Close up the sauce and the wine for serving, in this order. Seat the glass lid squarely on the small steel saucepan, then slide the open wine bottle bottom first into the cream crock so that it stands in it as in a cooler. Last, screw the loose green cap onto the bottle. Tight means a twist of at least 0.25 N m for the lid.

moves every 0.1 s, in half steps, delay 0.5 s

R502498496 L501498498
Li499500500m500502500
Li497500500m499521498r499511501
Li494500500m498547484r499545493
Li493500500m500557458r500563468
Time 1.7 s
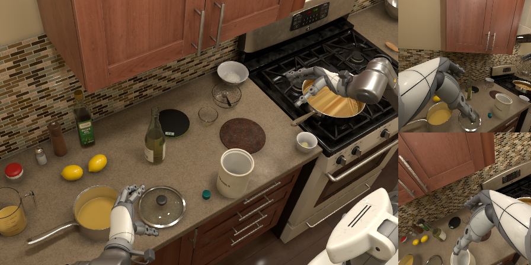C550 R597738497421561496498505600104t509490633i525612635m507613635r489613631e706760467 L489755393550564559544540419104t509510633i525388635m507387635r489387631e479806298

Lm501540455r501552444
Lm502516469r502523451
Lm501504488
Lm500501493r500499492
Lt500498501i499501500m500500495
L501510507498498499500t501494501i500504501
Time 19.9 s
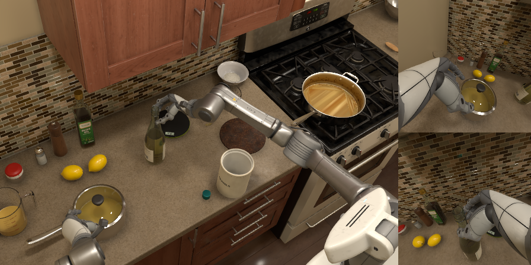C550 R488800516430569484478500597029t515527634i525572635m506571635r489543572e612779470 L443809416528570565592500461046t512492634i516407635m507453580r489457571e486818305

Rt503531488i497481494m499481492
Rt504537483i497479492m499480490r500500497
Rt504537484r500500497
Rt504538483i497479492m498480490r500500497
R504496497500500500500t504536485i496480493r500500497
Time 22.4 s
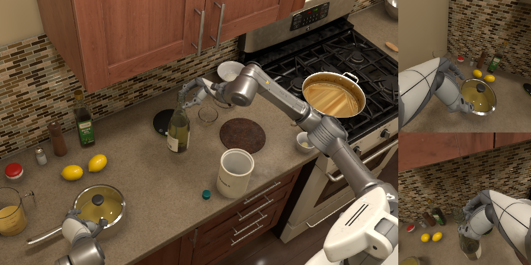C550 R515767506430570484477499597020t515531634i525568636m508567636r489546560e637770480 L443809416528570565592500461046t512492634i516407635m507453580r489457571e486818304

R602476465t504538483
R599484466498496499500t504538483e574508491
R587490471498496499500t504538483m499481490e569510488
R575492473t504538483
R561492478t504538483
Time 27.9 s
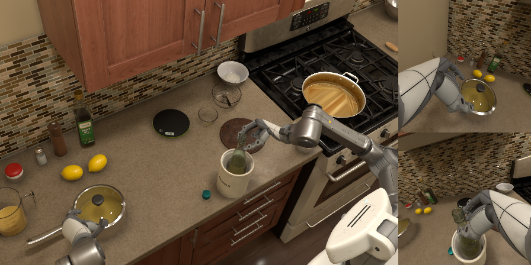C550 R565797488431569479471500596025t515528634i525570636m505568636r489546560e689793467 L443809416528570565592500461046t512492634i516407635m507453580r489457571e486818305

Rt500497500r500499504
Rt500502501
R507496499t501504501
R522488505
R534472509501500498500
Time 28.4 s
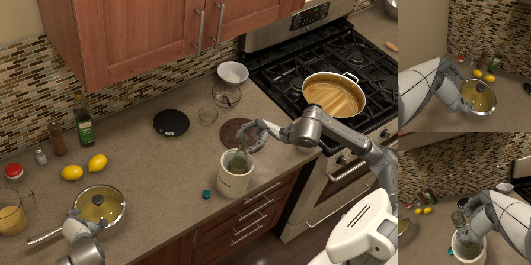C550 R565797488431569479471500596054t513514634i525584636m506584636r489544568e689793467 L443809416528570565592500461046t512492634i516407635m507453580r489457571e486818305

R530442507504498493500
R515416501506498485500
R488404492507496479500
R461410480508494475500
R434436466511494474500e384440550
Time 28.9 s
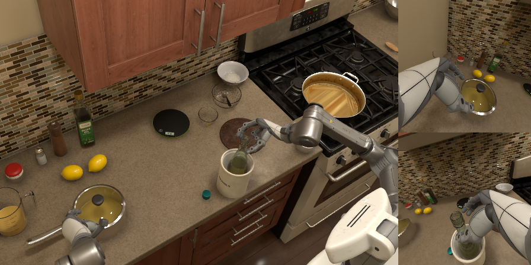C550 R568795489431569479471500596055t513515634i525586636m507586636r489544571e693790467 L443809416528570565592500461046t512492634i516407635m507453580r489457571e486818305

R416464454512496472500
R406486447512496472500
R406502447511496474500
R415524451511494474500
R425546457511494474500e390496495
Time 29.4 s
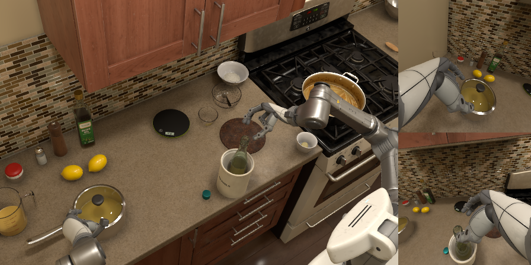C550 R566775487445581482468499595055t513515634i525586636m507586636r489544571e677771478 L443809416528570565592500461046t512492634i516407635m507453580r489457571e486818305

R449570469510496476500
R470590480508496480500
R487600491507496483500
R497602496506498485500e485548490
R499602497506498488500
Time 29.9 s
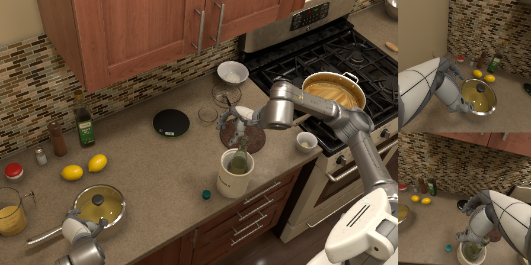C550 R542777475468594488463499593055t513515634i525586636m507586636r489544571e642762482 L443809416528570565592500461046t512492634i516407635m507453580r489457571e486818305

R496602495506498488500
R496600495507498486500
R498604495506496485500e481544484
R499602497505496487500e487550482
R503600499505498491500
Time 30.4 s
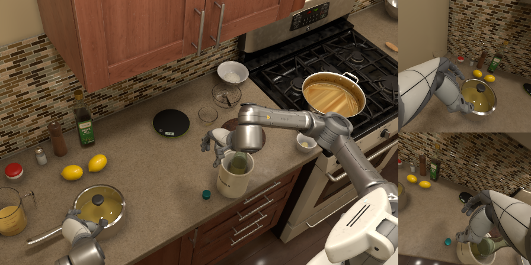C550 R536802471486599494460500592055t513515634i525586636m507586636r489544571e634772479 L443809416528570565592500461046t512492634i516407635m507453580r489457571e486818305

R506596501
R510588503
R508566502500500500500
R507544499
R504518500
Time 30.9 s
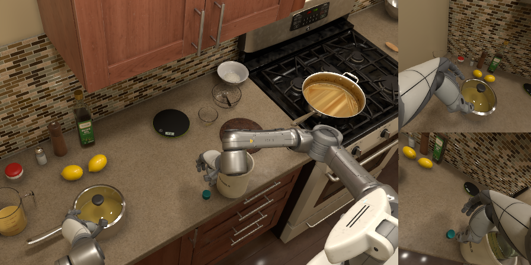C550 R535831471499600499457501590055t513515634i525586636m507586636r489544571e630783475 L443809416528570565592500461046t512492634i516407635m507453580r489457571e486818305

R504504500
R503498499
hold
hold
hold
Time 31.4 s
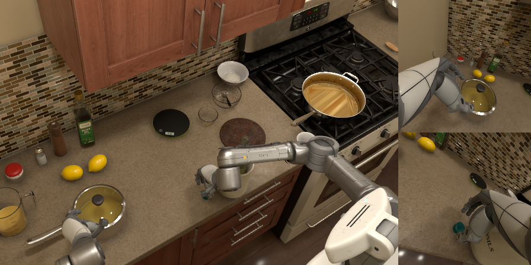C550 R536849471501600500457501590055t513515634i525586636m507586636r489544571e631790473 L443809416528570565592500461046t512492634i516407635m507453580r489457571e486818305

R504496502
hold
R504498502
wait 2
R504502500i501499500m500499500
R511518501502500501500t501503500i501497500m500497500e507516495
R518536505t500507499i500496499m500496499r500500499e515526492
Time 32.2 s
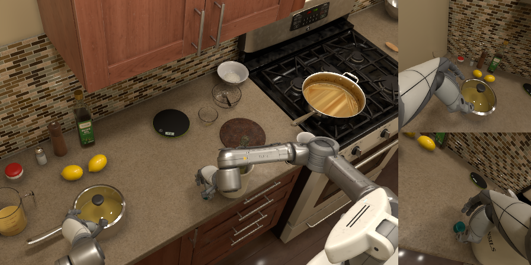C550 R536849472500600500457500590055t513515634i525586636m507586636r489544571e632790473 L443809416528570565592500461046t512492634i516407635m507453580r489457571e486818305

R517542507t500501500i500499500m500499500r500499500
R512538504t500500499r500500501
R504522500t500499500i500501500r500500501
hold
hold
hold
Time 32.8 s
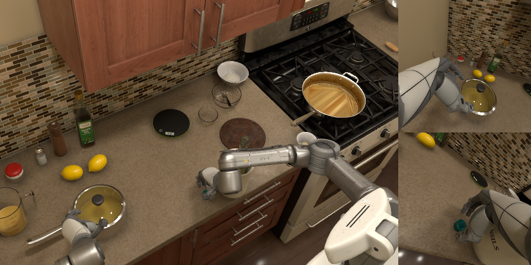C550 R538855472500600500457500590047t513519634i526582635m507583635r489544571e634794472 L443809416528570566592500461046t512492634i516407635m507453580r489457571e486818305

hold
Lt500502501i501497501m500500505
Lt499507501i504491501m499495524
Lt498513500i506485500m498470546
Lt498515499i507486499m498444546
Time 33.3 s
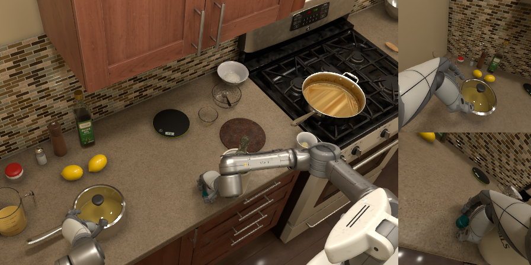C550 R539859473500600500457500590049t513518634i526583635m507584636r489543572e635795471 L443809416528570566592500461046t512492634i516407635m507453580r489457571e486818305

Lm499448526
Lm503465507
Li501499500m502484501
Lt500501500m502493500
Rt500502500i500498500m500498500 Lt501496501i501501501m501503500
Rt501505500i500495500m500495500 Lt501493501i501504501m500508500
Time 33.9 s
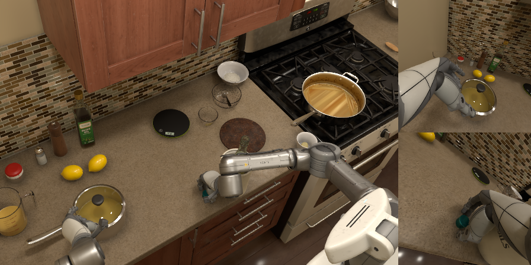C550 R539859473500600500457500590049t513518634i526583635m507584636r489543572e635795471 L443809416528570565592500461091t509508634i524389635m504412633r489457571e486818305

Ri500495500m500495500 Lt502489501i500508500m500511500
Rt501504500i500495500m500495500 Li500509500m500511500
Rt501504500i500495500m500495500 Li500510500m500511500
Ri500495500m500495500 Lt501497499i500509500m500510500
Rt501503500i500495500m500494500 Lt501494500i500510500m500505500
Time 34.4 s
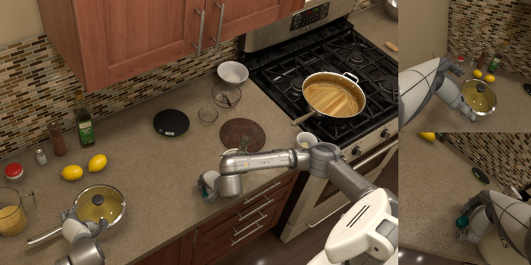C550 R539859473500600500457500590047t513519634i526582635m507583636r489543572e635795471 L443809416528570565592500461102t509508633i526389635m507391636r489457571e486818305

Rt501503500i500495500m500494500 Lt502491500i500509500m500505500
Rt501504500i500495500m500494500 Lt502491500i500503500m500504500
Rt500499500i500497500m500497500 Lt500497500i500499500m500501500
Rt501510498i499496499m500496498r500500498 Lt500496499i500504499m500505499
Rt502522494i498491497m500491496r500500497 Lt500501500i500501500m500501500
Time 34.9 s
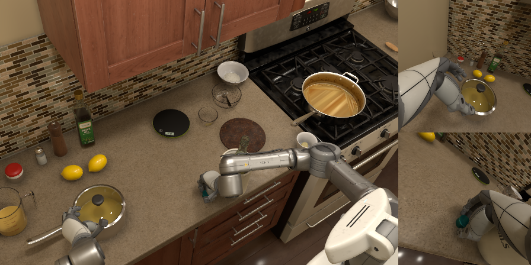C550 R539859473500600500457500590032t514526634i526574635m507574636r489543572e635795471 L443809416528570565592500461074t511497634i526405636m507408636r489457571e486818305

Rt503530490i498488495m500488494r500500497 Lt500500499m500501500
Rt503528491i498487496r500500497 Lt500499500i500501500m500499500
R503496499t503528491i498485496m499486494r500500497 Li500501500m500499500
R497478496t502527491r500500497 Li500501500
R493454496t502528491r500500497 L506496501
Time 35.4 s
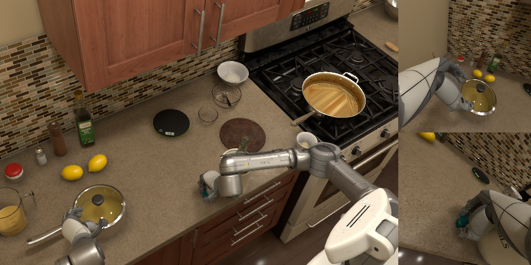C550 R539859473500600500457500590026t515527634i526570636m507569635r489543571e635795471 L443809416528570565592500461058t512487634i526412635m507414635r489457571e486818305

R489430494t502528491i498486495r500501497 L524494510503504499500
R488414494500496500500t502528491r500501497e485462512 L547494522506508497500
R492404494500494500500t502528491r500501497e488458514 L571492537511512492500
R497398496500492500500t502528491r500501498e491450518 L589488546512514490500
R497394496500490500500t502528491r500501498e491444518 L597486552512516490500
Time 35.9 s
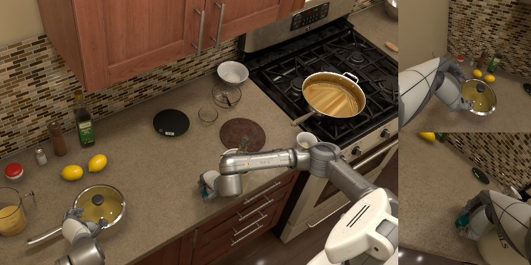C550 R538856472500600500457500590024t515529634i526570636m506569635r489543566e634793472 L443809416528570565592500461057t513486634i526412636m507413635r489457571e486818305

R496394498500490500500t502528491r500502499e492444516 L599486553513516489500
R499394497498488499500t502528491m500487495e497446514 L599486553514516489500
R503394499498488499500t502528491 L599488552514516489500
R508396502500486500500t502528491 L599486552513518489500e532526551
R516396504500484500500t502528491 L599488552514518487500e535528554
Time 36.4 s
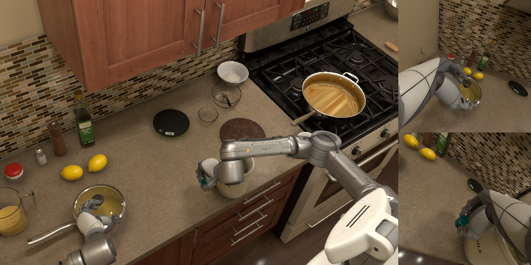C550 R535832471500600501453499588024t515528634i526569635m506569635r489545561e631780477 L459807425538563568588498453057t513486634i526412636m507412635r489457571e490823311

R521398507500482500500t502528491 L599488553514516489500e536526552
R526398511500480500500t502528491 L599488553514516489500e539522552
R534402513498478499500t502528491 L599488553513516489500e539520554
R544412519498478499500t502528491 L597488552513516489500e542518553
R564438529500478500500t502528491 L599490553514516489500e547516553
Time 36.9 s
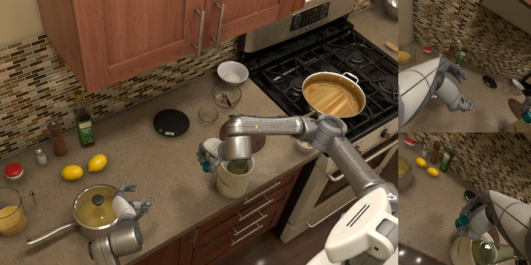C550 R535804471500600501443499582024t515528634i526569635m507569635r489547560e632765480 L486804439554550567579496439057t513486634i526412636m507412635r489457571e499830323

R583468536500478500500t502528491 L599488553514516489500e547514553
R591492538497480501500t502528491 L599488552513516489500e548512554
R584504537497484501500t502528491 L599488553513516489500e543508552
R563514526500490500500t502528491 L594492553512514490500e521496542
R539516516t502528491 L590496551511512492500e499488536
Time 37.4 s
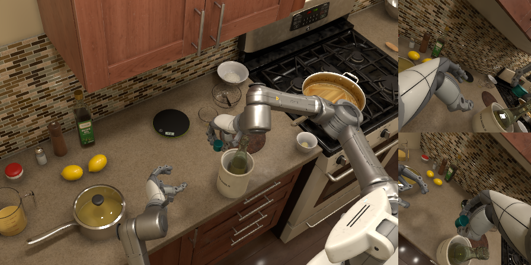C550 R544779475500600500428500569024t515529634i526569635m507569635r489547560e645753483 L513800454569536564569496428057t513486634i526412636m507412635r489457571e510836337

R515510506t502528491 L583504548508508493500e483480532
Rt502528491 L577510547505504496500e484478535
Rt502528491 L575514546e490478540
R502498496t502528491 L573516542e496480543
Rt502528491 L559512535500500500500e494480537
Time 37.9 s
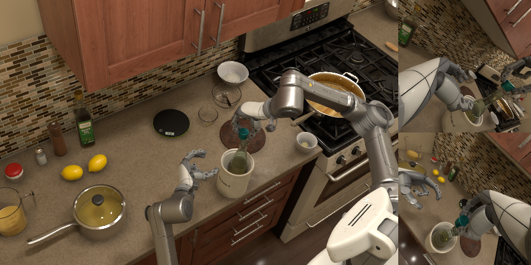C550 R564779485499600500419499558024t515529634i526569635m507569635r489547560e667756482 L540798469580522556558499418057t513486634i526412636m507412635r489457571e518836349

Rt502528491 L542508524e492480529
Rt501528491 L520504510e492486516
Rt501528491
Rt501528491
Rt501528491
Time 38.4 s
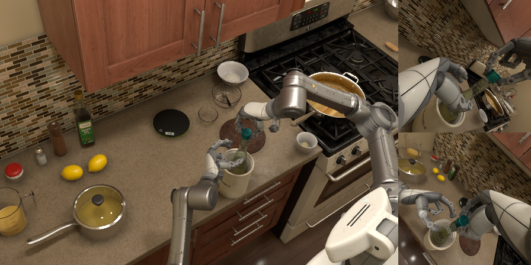C550 R565780485500600500419500558024t515529634i526569635m507569635r489547560e668756482 L561801482582518554555500416057t513486634i526412636m507412635r489457571e516831358

Rt501528491
Rt501528491 L501498498
R498498495t501528491
R497500494t501528491
Rt501528491
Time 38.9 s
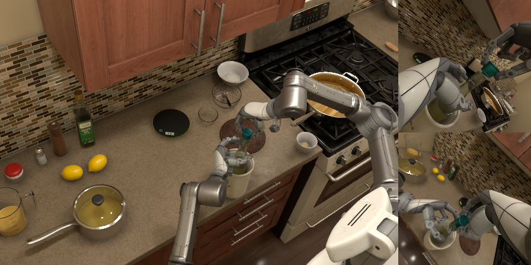C550 R565780485500600500419500558024t515529634i526569635m507569635r489547560e668756482 L565802484582518554555500416057t513486634i526412636m507412635r489457571e515830360

Rt501528491
Rt501528491
Rt501528491
R499500497t501528491
R497504496t501528491
